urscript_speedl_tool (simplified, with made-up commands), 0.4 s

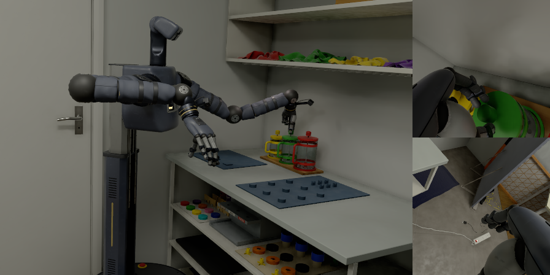R 7 325 1362, 0 100 0, 70 0 -72, 96, tips 15 -12 123, 21 106 124, 4 106 125, -13 107 122, -28 104 102. L 482 374 2311, 0 100 0, -20 0 -98, 30, tips 14 -25 124, 24 -70 125, 6 -70 125, -10 -40 66, -22 -39 59. Base. Camera 565, 1 19 98, 100 -5 0

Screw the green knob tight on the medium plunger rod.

right: speedl(in_tool([0.000, 0.000, 0.000, 0.00, 0.00, 0.00]), a=5)
right: rq_move(0)
right: set_thumb([0.000, 0.000, 0.000])
right: set_index([0.000, 0.000, 0.000])
right: set_middle([0.000, 0.000, 0.000])
right: set_ring([0.000, 0.000, 0.000])
right: set_little([0.000, 0.000, 0.000])
left: speedl(in_tool([0.000, 0.000, 0.000, 0.00, 0.00, 0.00]), a=5)
left: rq_move(209)
left: set_thumb([0.000, -0.010, 0.000])
left: set_index([0.000, 0.015, 0.000])
left: set_middle([0.000, 0.013, 0.000])
left: set_ring([0.000, 0.000, 0.000])
left: set_little([0.000, 0.000, 0.000])
set_base([0.000, 0.000, 0.000])
